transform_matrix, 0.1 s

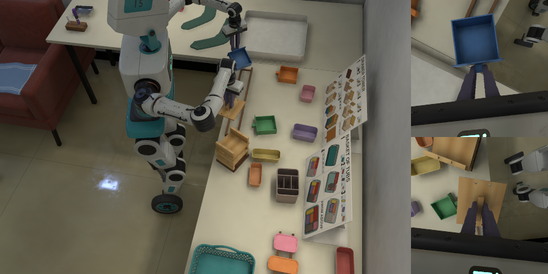R 411 -135 1018, 2 1 -100, -85 52 -1, 13. L 470 330 948, 0 0 -100, -92 -39 0, 17. Base. Camera 358 -1352 2470, -4 58 -81, 100 -3 -7
right matrix: -0.521 -0.854 0.016 0.411 -0.854 0.521 0.008 -0.135 -0.015 -0.010 -1.000 1.018; gripper: 0.013
left matrix: 0.390 -0.921 0.000 0.470 -0.921 -0.390 -0.002 0.330 0.002 0.001 -1.000 0.948; gripper: 0.017
base: 0.000 0.000 0.000

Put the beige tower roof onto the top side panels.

right matrix: -0.593 -0.805 0.002 0.391 -0.805 0.593 -0.002 -0.196 0.001 -0.003 -1.000 1.027; gripper: 0.001
left matrix: 0.390 -0.921 0.001 0.470 -0.921 -0.390 -0.001 0.330 0.001 0.000 -1.000 0.948; gripper: 0.000
